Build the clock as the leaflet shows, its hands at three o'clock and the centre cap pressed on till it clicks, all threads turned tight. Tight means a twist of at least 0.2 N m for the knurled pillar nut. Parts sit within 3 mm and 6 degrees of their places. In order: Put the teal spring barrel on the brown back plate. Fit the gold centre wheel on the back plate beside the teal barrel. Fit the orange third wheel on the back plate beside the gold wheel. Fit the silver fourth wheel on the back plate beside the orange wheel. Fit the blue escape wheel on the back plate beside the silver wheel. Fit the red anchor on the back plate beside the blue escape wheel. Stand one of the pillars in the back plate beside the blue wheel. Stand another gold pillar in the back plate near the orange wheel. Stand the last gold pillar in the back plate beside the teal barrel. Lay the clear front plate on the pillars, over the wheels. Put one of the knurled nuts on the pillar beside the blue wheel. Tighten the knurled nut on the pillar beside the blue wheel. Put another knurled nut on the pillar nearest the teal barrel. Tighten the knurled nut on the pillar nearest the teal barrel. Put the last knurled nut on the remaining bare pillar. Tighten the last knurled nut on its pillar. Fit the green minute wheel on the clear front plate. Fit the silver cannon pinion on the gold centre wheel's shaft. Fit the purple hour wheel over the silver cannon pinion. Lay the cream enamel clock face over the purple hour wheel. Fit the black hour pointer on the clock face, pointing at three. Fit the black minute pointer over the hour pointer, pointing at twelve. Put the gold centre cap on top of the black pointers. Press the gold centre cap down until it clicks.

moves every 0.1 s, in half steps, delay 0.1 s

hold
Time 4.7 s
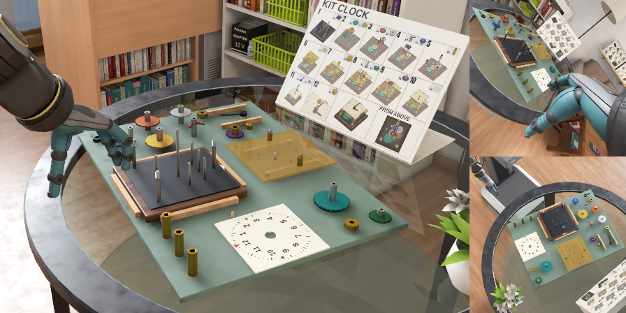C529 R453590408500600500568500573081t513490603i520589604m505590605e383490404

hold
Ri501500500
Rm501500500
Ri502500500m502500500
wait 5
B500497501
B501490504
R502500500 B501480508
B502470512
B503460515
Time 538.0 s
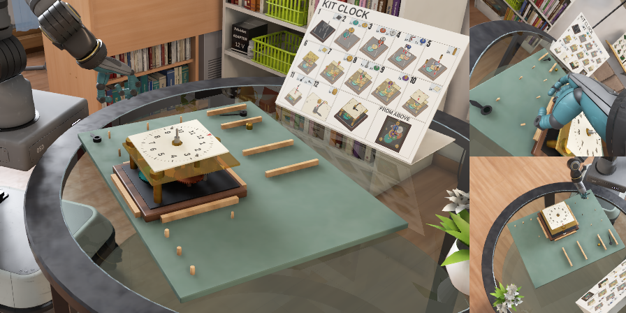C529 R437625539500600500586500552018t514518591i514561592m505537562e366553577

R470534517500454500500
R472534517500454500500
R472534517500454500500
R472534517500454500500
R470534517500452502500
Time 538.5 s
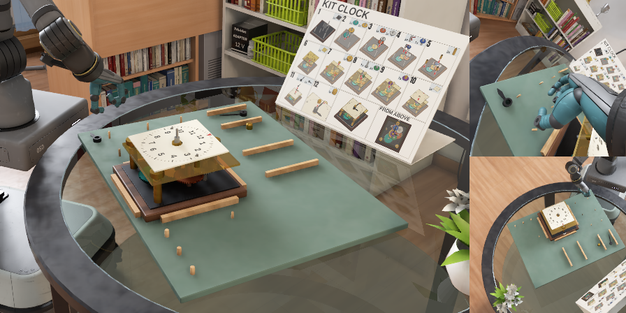C529 R431632543501600500564500577018t514518591i514561592m505537562e369554575

R470534517500452502500
R470534517500454502500
R472532517500454500500
R474532516500458500500
R480534513500466500500
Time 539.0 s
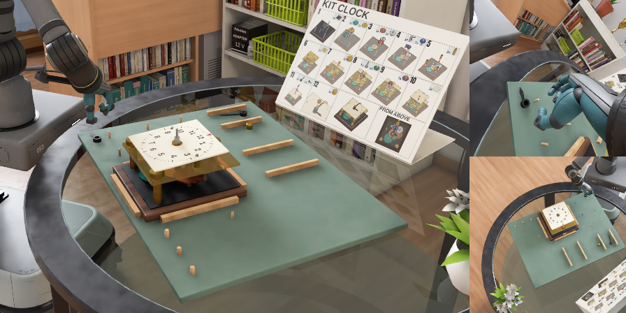C529 R425640547500600500531500595018t514518591i514561592m505537562e374555572

R485534509500476502500
R492526503
hold
hold
hold
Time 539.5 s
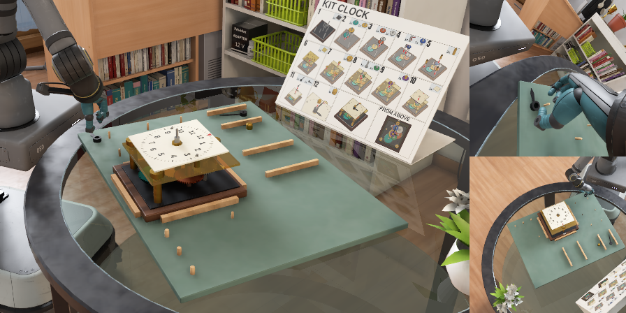C529 R423645548500600500521500598018t514518591i514561592m505537562e377556571

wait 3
R502514500
R502528500500500498500
R502540502
R502538502
R502536500
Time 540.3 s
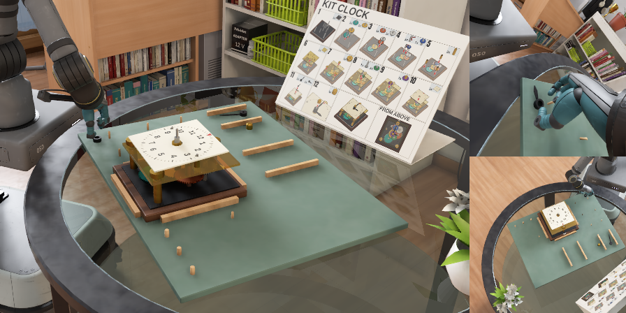C529 R423650548500600500521500598018t514518591i514561592m505537562e379557570

R500528498
R500520500
hold
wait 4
Ri499501501
hold
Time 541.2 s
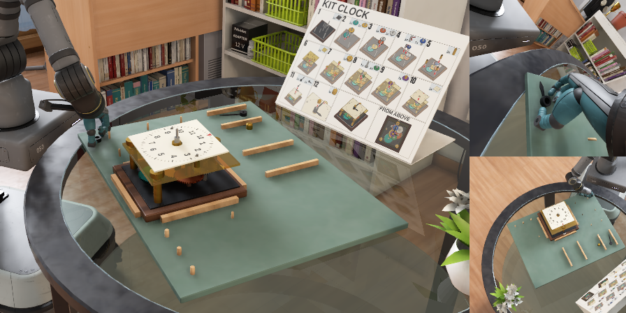C529 R423654548501600500521500598018t514518591i514560591m505537562e381558568

hold
Rt501505500i500496501
hold
Ri501496501
Rt500503500i500495500
Ri501495500
hold
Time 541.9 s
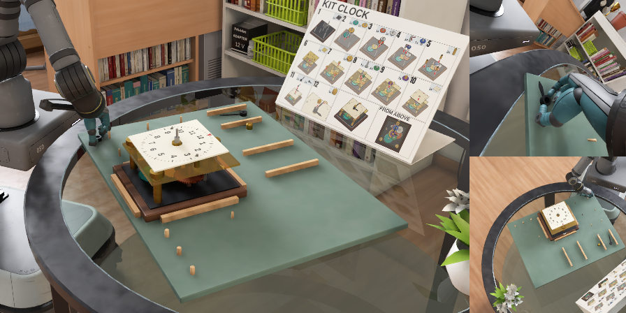C529 R423654549501600500521500598010t514524591i514556591m505537562e381558568

Rt500502500i500495501
Rt500502500
Rt500503500i500495501
Rt500498500i500499500
R499504496t500500499i500497499m500500499
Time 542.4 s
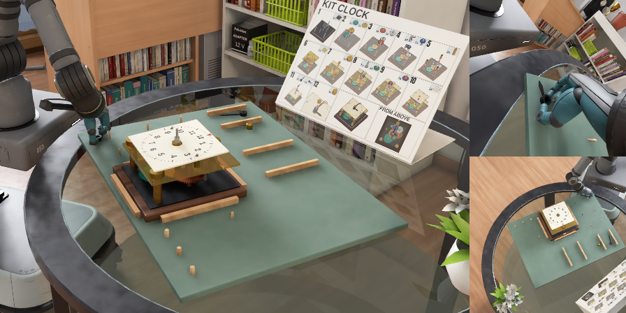C529 R423653549501600500521500598007t514525591i515554592m505537562e381558569

Rt501502498i501496498m500500497
R499498496
R499490496t500503499m500500497
R500480498i500497499m500500497
R500472500t500502500i500498500
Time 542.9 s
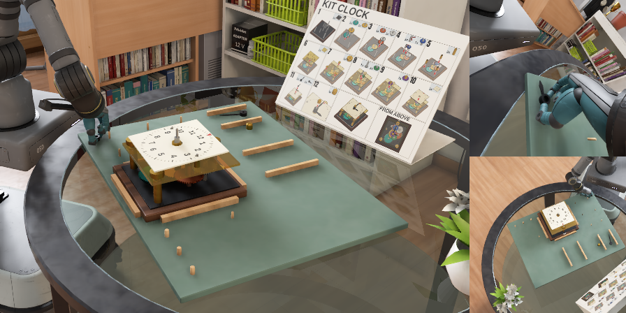C529 R423653548500600500521500598005t515526590i515551591m505537559e381558569

R504462497500506500500m500500498
R507454495502518500500
R511448490502530500500t500500501i500499501m500500505
R512444488502538500500t500504501i500496501
R514444488500540500500m500500505
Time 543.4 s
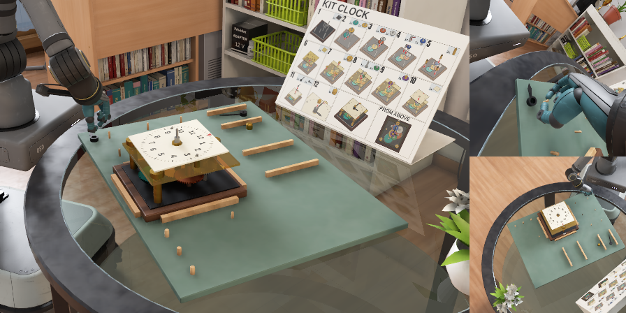C529 R424644547501600500532500595003t515527590i515550591m505536559e376556571

R514442486500542500500t500505500i501495500
R516446485500540500500t500504500i501495500
R512462488500530500500t500504500
hold
hold
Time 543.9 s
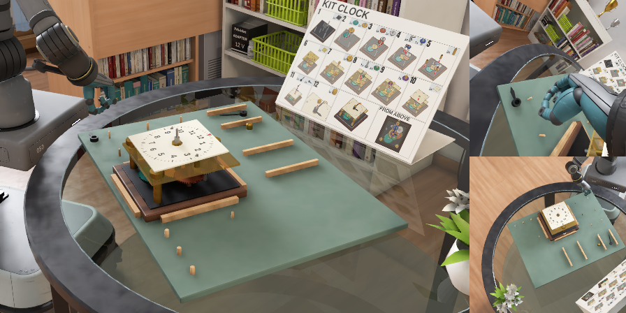C529 R427634544501600500556500583000t515533591i516544592m505536562e369554575

R500500500t500502498i500496498m500500499
Rm500500498
R500500500t500502498
R496506503500496500500t500500499i500500499
R491516506500490500500t500493501i499509500m500500501
R486528511500486500500t499487501i498516500m500500502
R484532511500482500500t499486500i498517500
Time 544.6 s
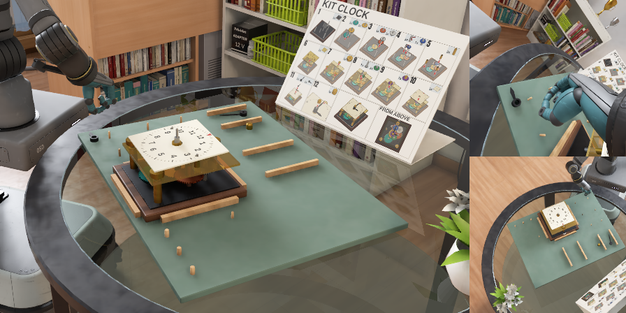C529 R426635545501600500554500584000t514530591i516547592m505536561e369554575

R482534513500482502500
R482534513500482502500
R484536511500482500500t500498500
R485538509500484500500
R489538506
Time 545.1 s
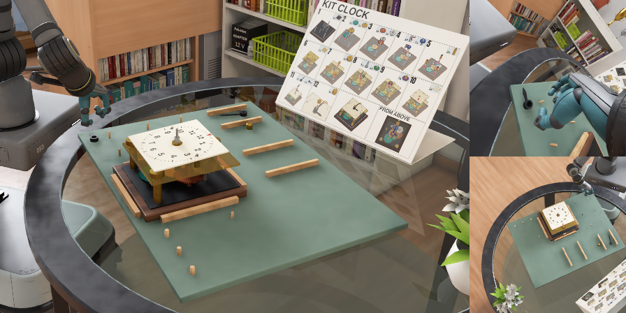C529 R423642548500600500544500590018t513518590i514561592m505536562e371554574

R494536503500494500500
R498528502
R500516500
hold
hold
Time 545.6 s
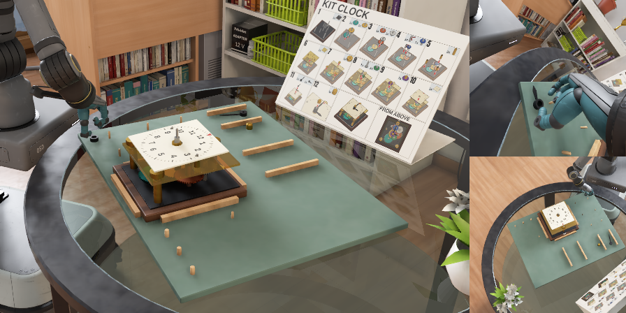C529 R421649548500600500539500592018t514518590i514561592m505536562e374555572

hold
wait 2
R500510500
R500520500
R500530500
R500528500500500502500
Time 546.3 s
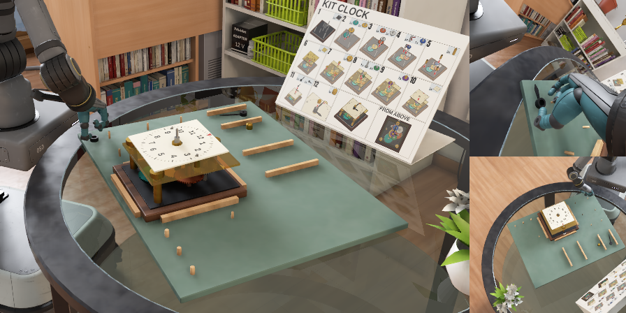C529 R421651548500600500539500592018t514518590i514561592m505536562e375556571

R500520500
hold
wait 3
Rt501505500i501495500
hold
hold
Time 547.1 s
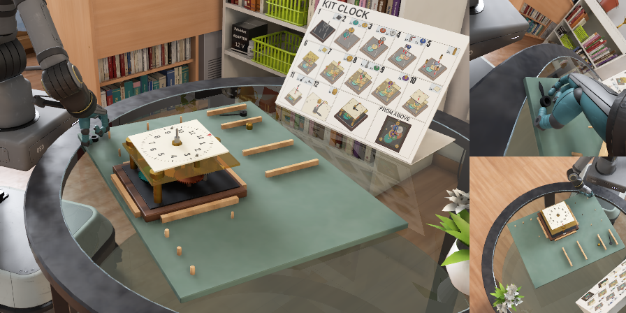C529 R421654549500600500539500592017t514519591i514560591m505536562e377557570

Ri500496501
Ri500496501
Rt500501500i500496501
Rt500502500i500495500
Rt500503500i501495500
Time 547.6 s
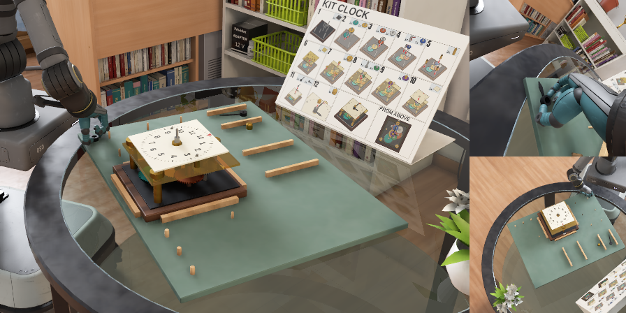C529 R421653549500600500539500592009t515524591i515554592m505536562e377557570

Rt500504500i501495500
Rt500501499i500498499
Rt500503498i500497498m500500498
Rm500500497
Ri501496499
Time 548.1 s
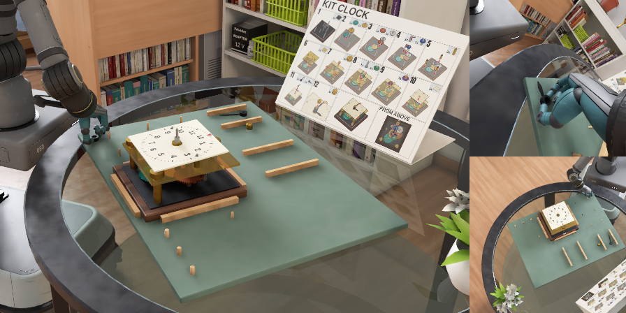C529 R421654549500600500539500592007t514525591i515552591m505536562e377557570

Rt501503499m500500497
Rm500500497
hold
Rt500504499m500500497
hold
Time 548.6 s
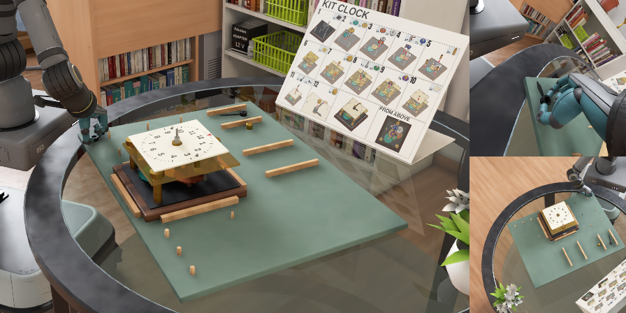C529 R421654549500600500539500592007t515525590i515552591m505536557e377557570

hold
R500498498
R500494498m500501499
R500486498
R502480500
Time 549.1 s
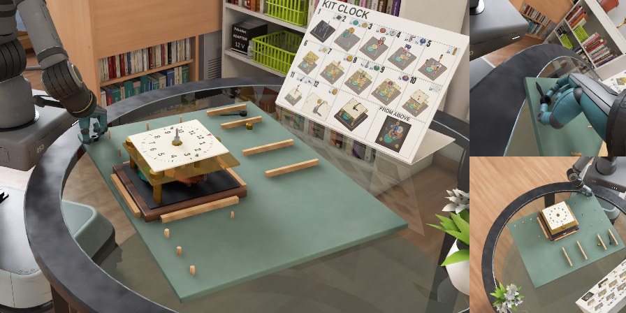C529 R421653548500600500539500592007t514525590i515552592m505537555e376556570

R502472500
R502468500500502500500
R503462495500512500500
R507458493500522500500
R512452490502532500500
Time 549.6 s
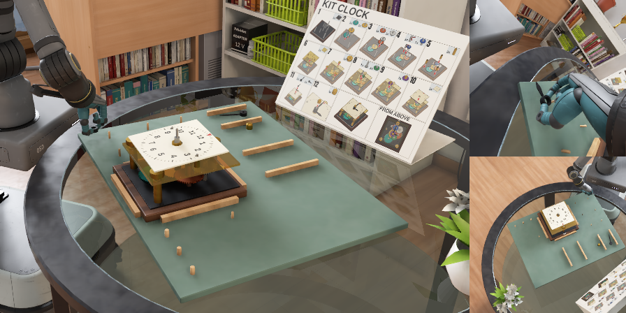C529 R422646548500600500544500590007t514525590i515552592m505537554e372555573

R514448488502538500500
R516446485500540500500
R516448485500542500500
R518450485500542500500
R519456483500544500500
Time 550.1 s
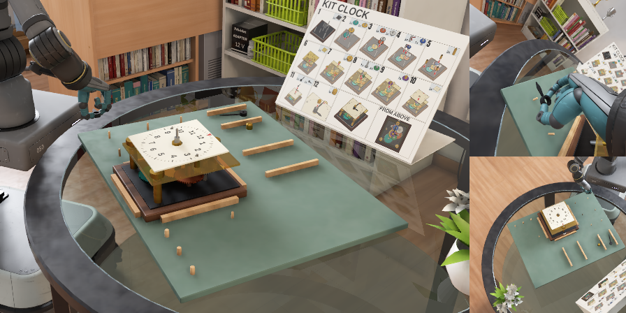C529 R424636546500600500566500575007t514525590i515552592m505537554e366553576

R521462480500546498500
R525468478500548498500
R525470478500548500500t502503499i500496498
R527472477500548500500
R526472475500550500500
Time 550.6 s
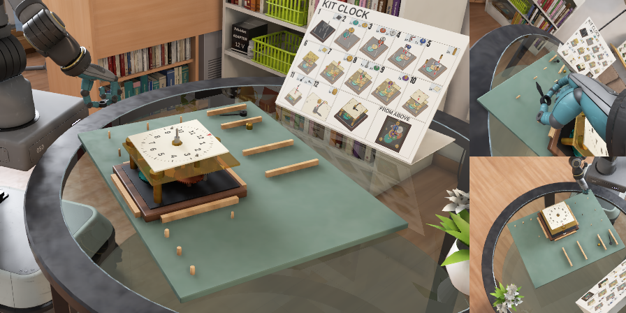C529 R430628541500600500589500546007t515525590i515552592m505537554e360553580

R526472475500550498500
R526472475500550498500
R527472477500550500500
R526472475500550500500
R528472475500550500500
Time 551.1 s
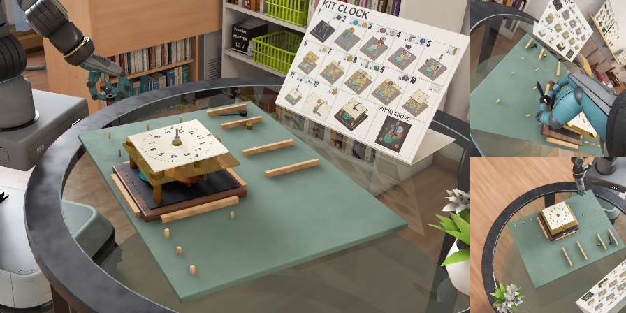C529 R435622536500600500599500511007t516525590i515552591m505537554e357553583

R528474475500548498500
R529476477500548498500
R529480477500550498500
R528484475500550500500
R528490475500550500500
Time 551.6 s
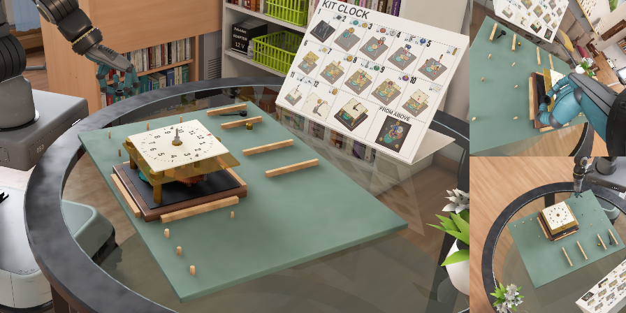C529 R441618531500600501597500475007t516525590i515551591m505537554e357553584

R528494475500550500500
R528496475500550500500
R526498475500546500500
R519498483500534498500
hold
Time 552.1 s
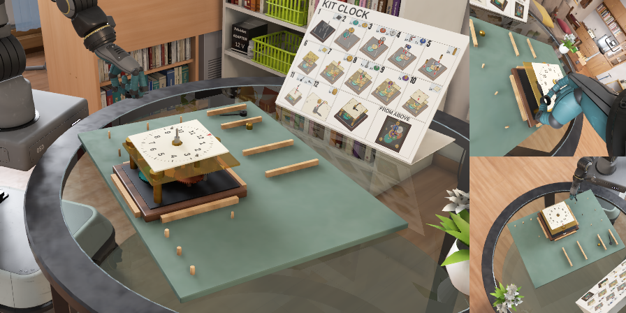C529 R446617526500600501585501447007t516525590i515551591m505537554e360553583

hold
hold
hold
R511498492500516500500t499504499
R519498483500532500500
R527498477500544500500
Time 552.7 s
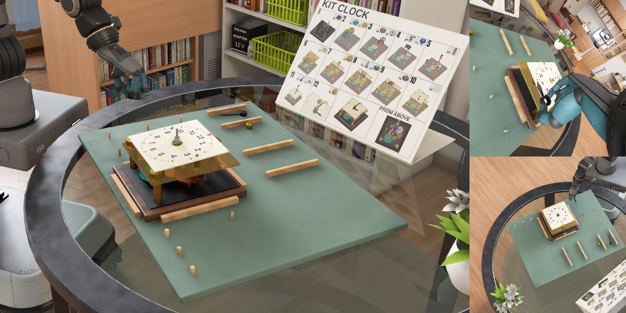C529 R447617526501600500581500441007t516525590i515551591m505537554e361553582

R528500473500548500500
R528498475500550500500
R528498475500550500500
R528498475498550500500
R528498475498550500500
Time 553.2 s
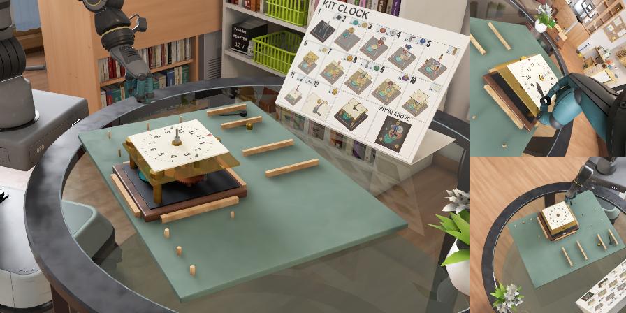C529 R453616520500600501553500415007t514525591i515552591m505537554e370554577

R530500475500550500500
R528500473500550500500
R528502473500550500500
R528502475498550500500
R528502475498550500500
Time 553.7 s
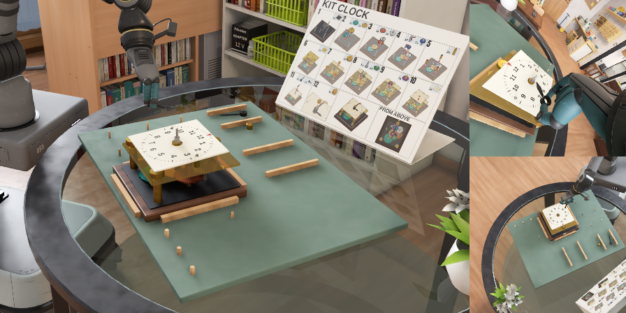C529 R459616515500600500520500402007t514525591i515552591m505537554e382558571

R528504475500550500500
R528504473500550500500
R530504473500550498500
R530504475500548500500
R528502475500548500500
